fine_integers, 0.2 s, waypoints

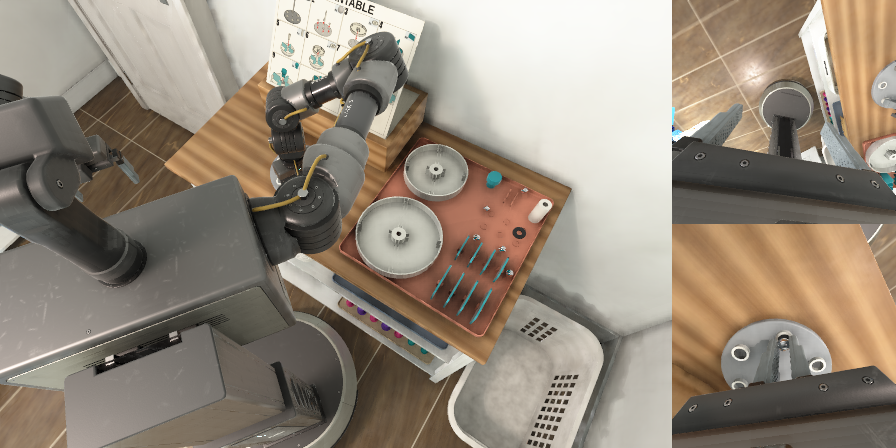R 392 -295 40, 0 0 -100, -12 99 0, 15. L 372 110 312, 0 0 -100, 0 -100 0, 110. Base. Camera -242 -226 1003, 44 -11 -89, -35 -93 -6
39242,-29477,4022,1932,-31350,-5,1542,37154,10988,31185,31415,18,-1,11000,0,0,0

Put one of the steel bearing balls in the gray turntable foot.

39225,-29363,3258,1935,-31373,-17,3242,37109,11001,31194,31414,18,4,11000,104,-2,-4
